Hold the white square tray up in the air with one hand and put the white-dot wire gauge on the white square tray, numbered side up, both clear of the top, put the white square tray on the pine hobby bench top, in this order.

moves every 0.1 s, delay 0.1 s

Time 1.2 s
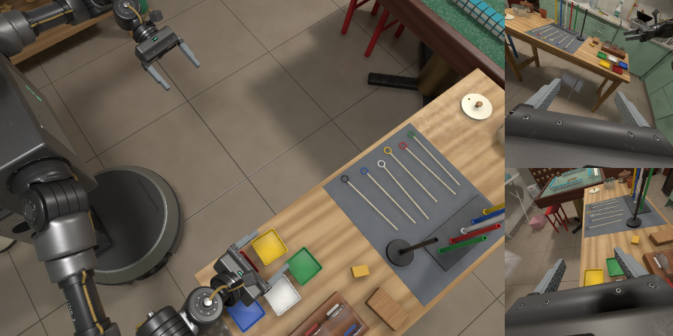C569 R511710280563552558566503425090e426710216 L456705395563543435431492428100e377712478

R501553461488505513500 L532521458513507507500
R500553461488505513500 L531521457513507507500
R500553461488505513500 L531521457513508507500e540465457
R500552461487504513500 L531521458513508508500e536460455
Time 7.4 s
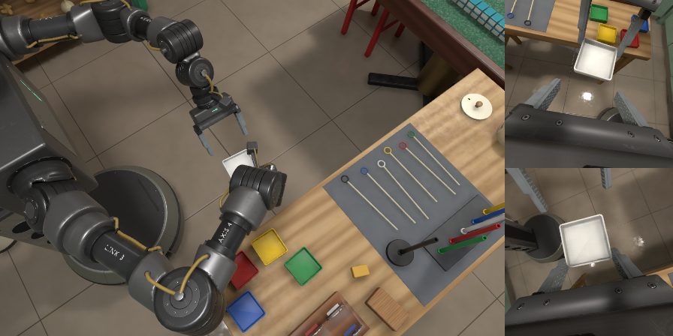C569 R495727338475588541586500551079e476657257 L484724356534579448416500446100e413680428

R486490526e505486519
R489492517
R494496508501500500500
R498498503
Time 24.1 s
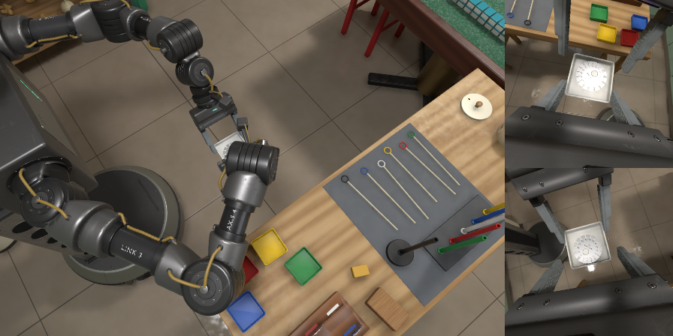C569 R491720347474586544585499553100e483675262 L484724357534579448416500446079e413680428

R500512500
R500506500
hold
hold
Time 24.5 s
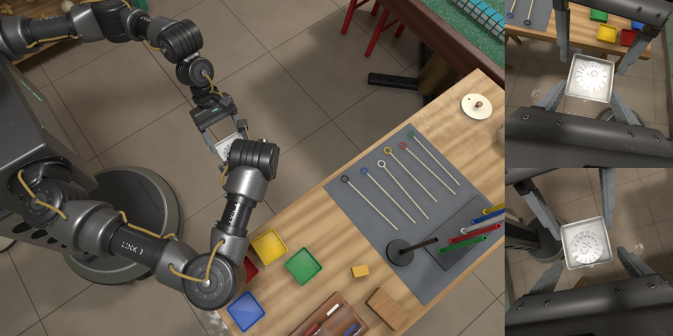C569 R491725346474588541584500554100e483674264 L484724356534579448416500446079e413680428

hold
R500500500500500500472
hold
hold
hold
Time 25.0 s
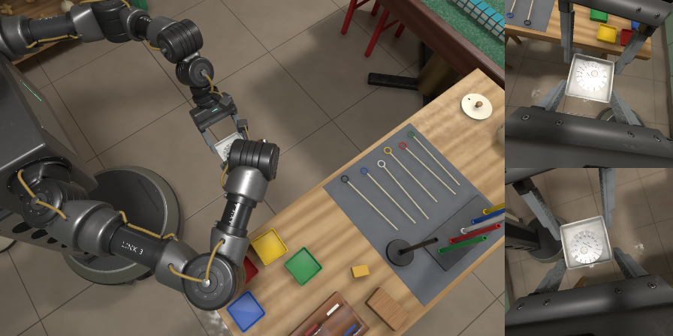C569 R491725346474588541584500554080e483674264 L484724356534579448416500446079e413680428

hold
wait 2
R499499500500500500490
hold
hold
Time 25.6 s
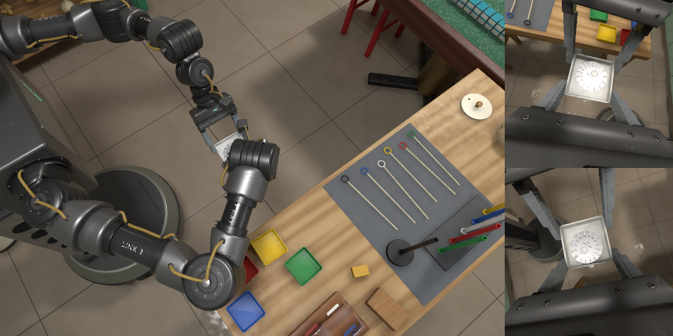C569 R491724346474588541584500554079e483674264 L484724356534579448416500446079e413680428

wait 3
L500500500500500500511
hold
hold
R500500500
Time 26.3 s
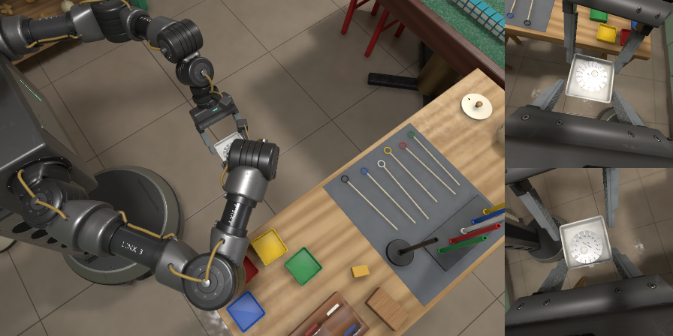C569 R491724346474588541584500554079e483674264 L484724356534579448416500446090e413680428

R502501497 L498498503e499496506
R506502491 L494496508e496491514
R510503482500502500500e493494486 L489493517e493490524
R514505471500505500500e488496476 L483491525
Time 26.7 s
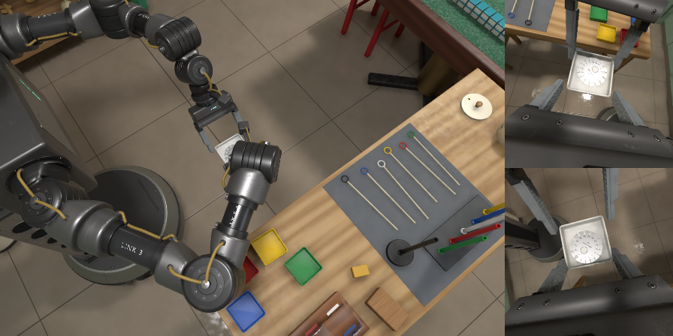C569 R492725344474588541584500554079e483673263 L483723358534579448416500446090e413679430

R516505463500510500500 L482488528
R514508458500516500500 L483490525
R512507458500521500500 L488493516e492493519
R510507457500522499500 L494496508
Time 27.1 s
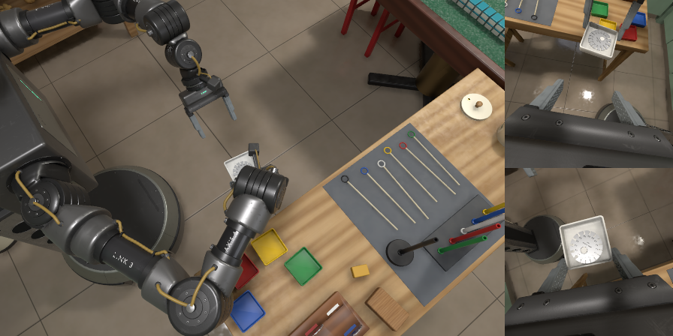C569 R498728331480587544591500541079e477674253 L477719368534579448416500446090e409677441

R510507457500522499500
R510507457500522500500
R510507458500522500500
R510507457500523500500
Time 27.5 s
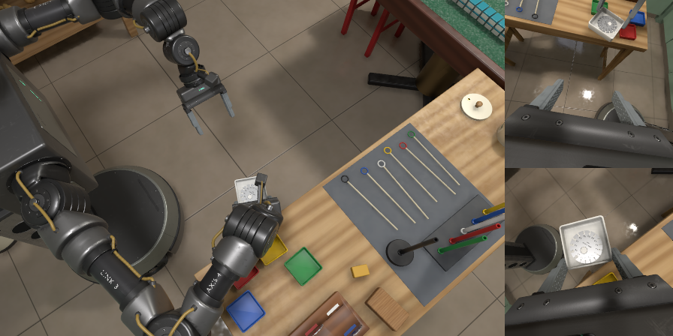C569 R501730315494587548599500513079e467678238 L476719369534579448416500446090e408676444

R509507457500523500500
R510506456500523500500
R510507456499522500500
R510507457499522500500
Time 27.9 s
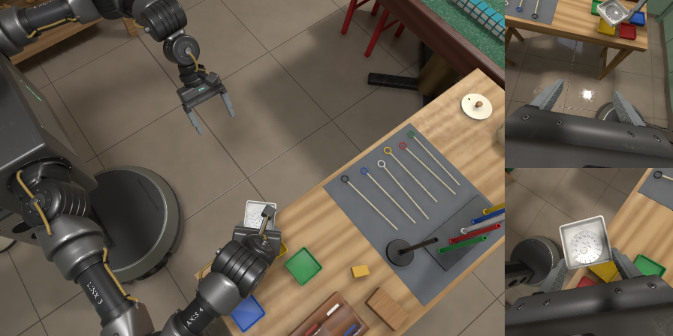C569 R505733298508587548599500483079e455682227 L476719369534579448416500446090e408676444

R510507457500522500500
R510507456500522500500
R510507455500522499500e472497484 Le499500500
R509507456499522499500
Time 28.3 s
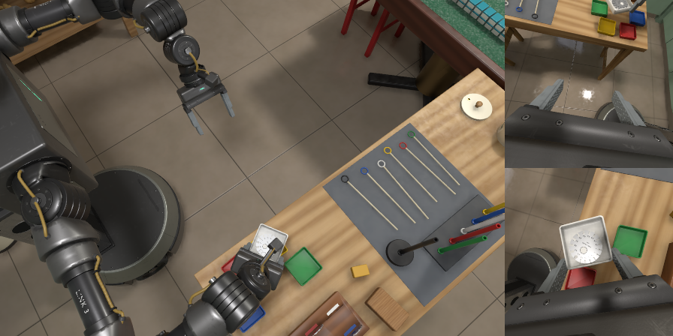C569 R509736282521587544590500456079e445684220 L476719369534579448416500446090e408676444

R509507456499522499500
R510507456500522500500
R510516457500523500500
R508532463500522500500
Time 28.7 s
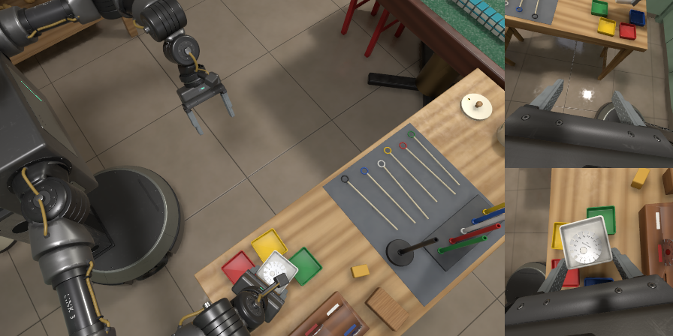C569 R512739265533588536573500432079e435683215 L476719369534579448416500446090e408676444

R506543471500518499500e486506494
R504542483500511499500e494508497
R502533492500505499500
R500524498
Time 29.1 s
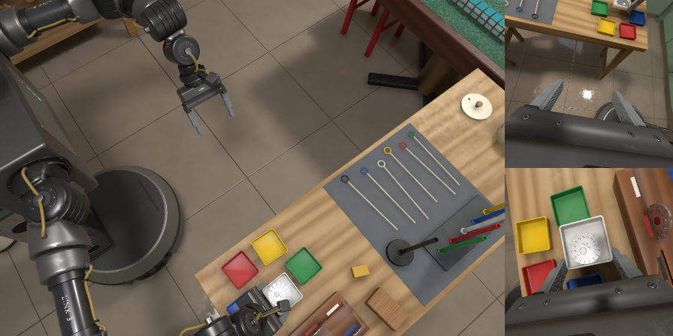C569 R515753255540587528558500418079e431685213 L476719369534579448416500446090e408676444

R499517500
R499511501500500500500
R500507501
hold
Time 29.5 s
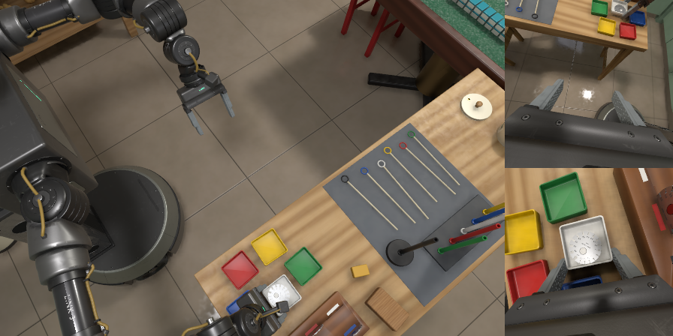C569 R515760255540587528557500418079e431685213 L476719369534579448416500446090e408676444

hold
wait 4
R499498500
hold
hold
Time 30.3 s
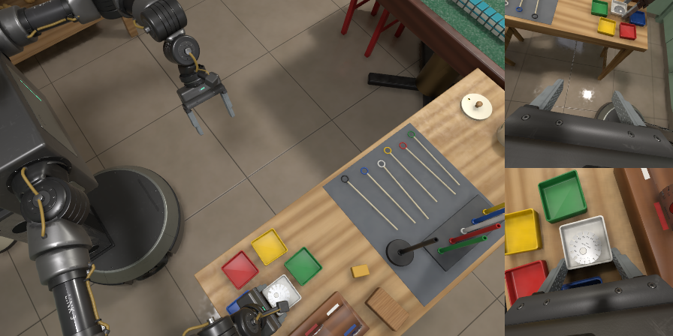C569 R515760255540587528557500418079e431685214 L476719369534579448416500446090e408676444

hold
R500500501500500500510
R500500501500500500509
hold
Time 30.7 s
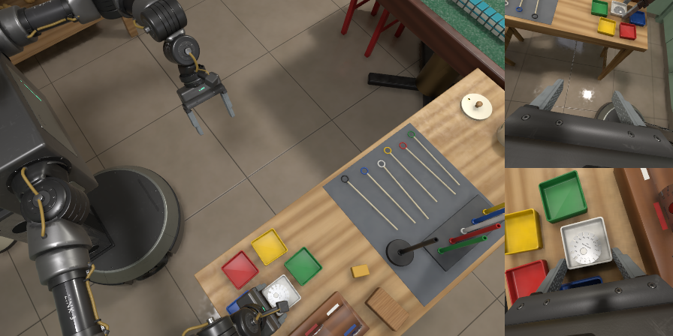C569 R515760255540587528557500418089e431685214 L476719369534579448416500446090e408676444

hold
R500499500
R500495500
R500489500
R499480499
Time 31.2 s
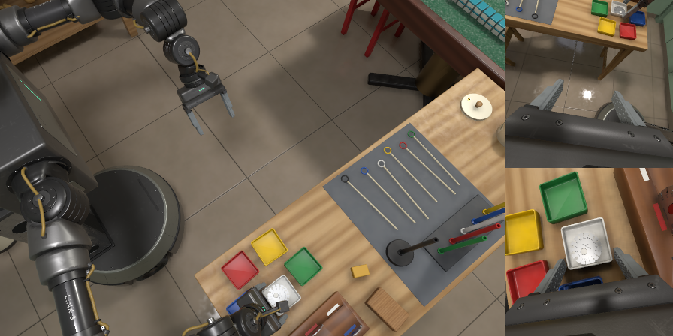C569 R515759255540587528557500418088e431685214 L476719369533579448416500446090e408676444

R497473498
R492466495e491499496
R486461491
R481458487
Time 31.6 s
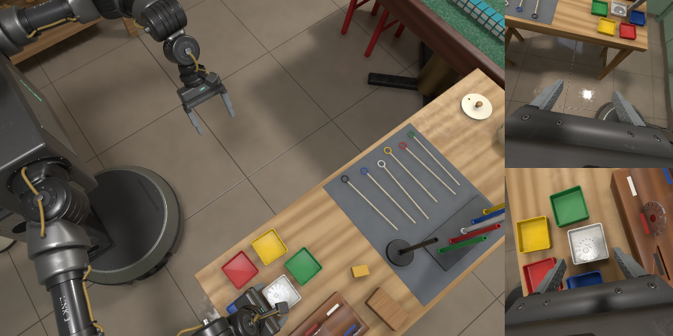C569 R513749254540587528557500418088e429684213 L476719369533579448416500446090e408676444

R479458486e479486493
R481464487e480479494
R485472490e484478496
R492483495e492485499
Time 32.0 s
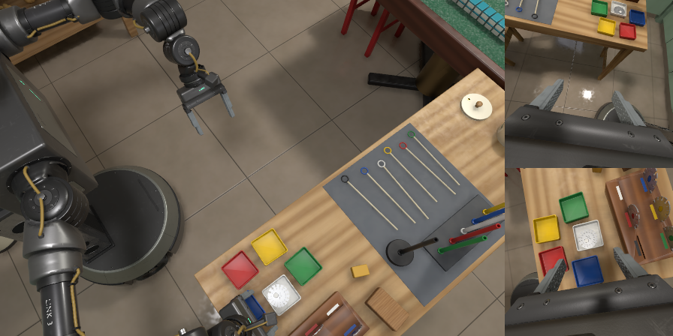C569 R506734249540587527557500418088e421680210 L476719369533579448416500446090e408676444

Re496493499
hold
R500500500
hold
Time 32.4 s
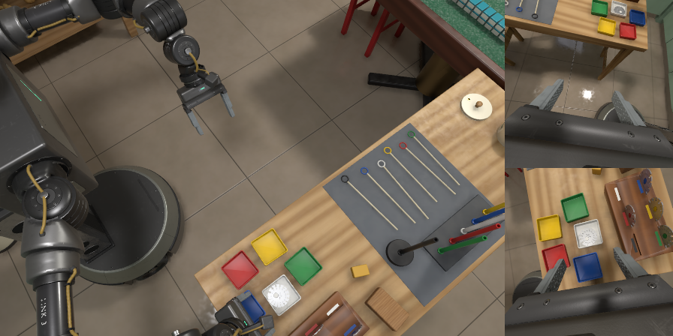C569 R504731248540587528557500418088e419676210 L476719369533579448416500446090e408676444

hold
hold
hold
hold
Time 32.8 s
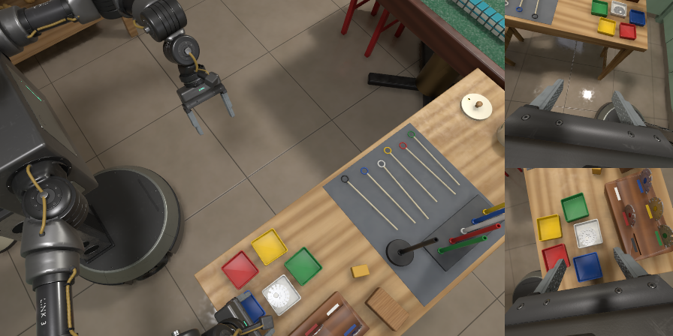C569 R504731248540588528557500418088e419676210 L476719369534579448416500446090e408676444

hold
hold
hold
hold
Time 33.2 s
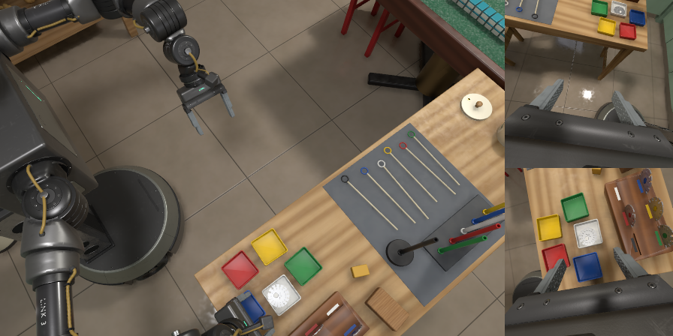C569 R504731248540588528557500418088e419676210 L476719369534579448416500446090e408676444

done
